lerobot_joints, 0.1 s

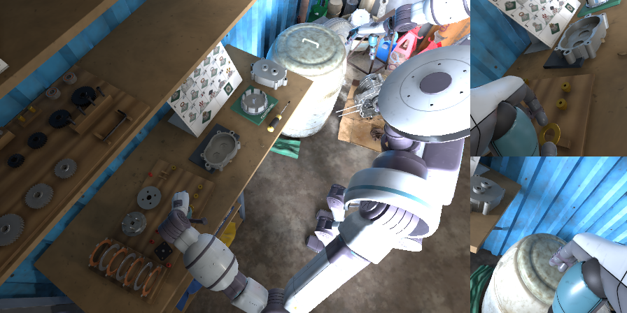R joints 62 140 -78 133 65 -11 49, 299 -653 151, 0 0 -100, 94 -35 0, 119, tips 21 -14 152, 30 130 154, 6 130 155. L joints 49 52 -11 99 76 -77 -33, 697 401 38, 0 0 -100, -66 75 0, 16, tips 24 -32 133, 26 -83 136, 9 -54 85. Torso joints 447. Base. Camera 327 560 1185, 23 -37 -90, -89 -45 -5
{"right_j1.pos": 62.2, "right_j2.pos": 139.6, "right_j3.pos": -78.3, "right_j4.pos": 132.7, "right_j5.pos": 65.2, "right_j6.pos": -11.1, "right_j7.pos": 48.7, "right_grip.pos": 100, "right_thumb_x.pos": 21.3, "right_thumb_y.pos": -13.6, "right_thumb_z.pos": 151.9, "right_index_x.pos": 29.9, "right_index_y.pos": 129.6, "right_index_z.pos": 153.6, "right_middle_x.pos": 5.8, "right_middle_y.pos": 130.3, "right_middle_z.pos": 154.5, "left_j1.pos": 49.2, "left_j2.pos": 52.0, "left_j3.pos": -11.4, "left_j4.pos": 99.2, "left_j5.pos": 76.5, "left_j6.pos": -77.4, "left_j7.pos": -32.7, "left_grip.pos": 13, "left_thumb_x.pos": 24.0, "left_thumb_y.pos": -32.0, "left_thumb_z.pos": 133.4, "left_index_x.pos": 25.8, "left_index_y.pos": -82.6, "left_index_z.pos": 135.5, "left_middle_x.pos": 8.7, "left_middle_y.pos": -54.0, "left_middle_z.pos": 84.6, "t1.pos": 447.2, "forward.pos": 0.0, "left.pos": 0.0, "turn_left.pos": 0.0}

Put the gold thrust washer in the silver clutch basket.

{"right_j1.pos": 62.2, "right_j2.pos": 139.6, "right_j3.pos": -78.3, "right_j4.pos": 132.7, "right_j5.pos": 65.2, "right_j6.pos": -11.1, "right_j7.pos": 48.7, "right_grip.pos": 100, "right_thumb_x.pos": 21.2, "right_thumb_y.pos": -13.5, "right_thumb_z.pos": 151.9, "right_index_x.pos": 30.0, "right_index_y.pos": 129.5, "right_index_z.pos": 153.6, "right_middle_x.pos": 5.7, "right_middle_y.pos": 130.2, "right_middle_z.pos": 154.5, "left_j1.pos": 49.7, "left_j2.pos": 52.1, "left_j3.pos": -11.4, "left_j4.pos": 99.4, "left_j5.pos": 76.7, "left_j6.pos": -77.9, "left_j7.pos": -32.3, "left_grip.pos": 1, "left_thumb_x.pos": 24.0, "left_thumb_y.pos": -34.3, "left_thumb_z.pos": 132.2, "left_index_x.pos": 26.6, "left_index_y.pos": -78.5, "left_index_z.pos": 134.2, "left_middle_x.pos": 8.7, "left_middle_y.pos": -54.0, "left_middle_z.pos": 81.7, "t1.pos": 447.2, "forward.pos": 0.0, "left.pos": 0.1, "turn_left.pos": 0.0}
